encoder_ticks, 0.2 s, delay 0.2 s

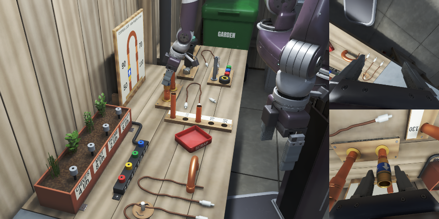R joints 17 44 35 95 1 -14 -1, 455 -313 122, 32 -11 -94, 30 95 0, 52. L joints 39 13 25 118 0 24 -39, 301 380 289, 1 0 -100, 0 100 0, 94. Torso joints 865. Base. Camera 628 869 744, -12 -83 -55, -99 14 0
2246,2552,2443,3127,2062,1891,2036,52,2488,2201,2332,3386,2052,2317,1604,94,865,0,0,2048

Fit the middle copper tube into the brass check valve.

2246,2456,2414,3186,2056,1980,2049,52,2488,2201,2332,3386,2052,2317,1604,94,865,0,0,2048
